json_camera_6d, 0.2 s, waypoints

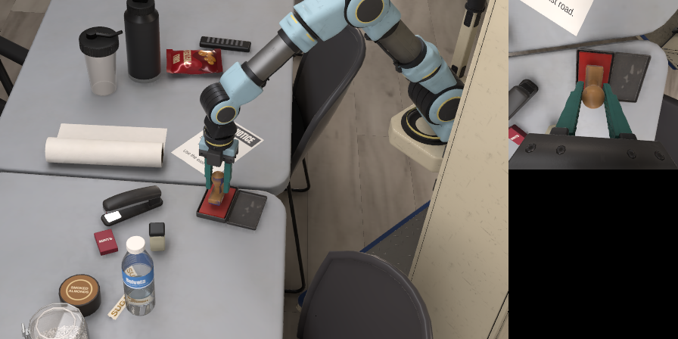R -84 36 1838, -5 72 70, 96 22 -15, 31. Camera 1371, 5 -72 -69
{"arm": {"position": [-0.084, 0.036, 1.838], "rotation": [0.261, -0.664, 0.701, 0.964, 0.216, -0.154], "gripper": 0.031}}

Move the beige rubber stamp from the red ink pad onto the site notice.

{"arm": {"position": [-0.084, -0.001, 1.848], "rotation": [0.261, -0.663, 0.701, 0.964, 0.216, -0.154], "gripper": 0.029}}
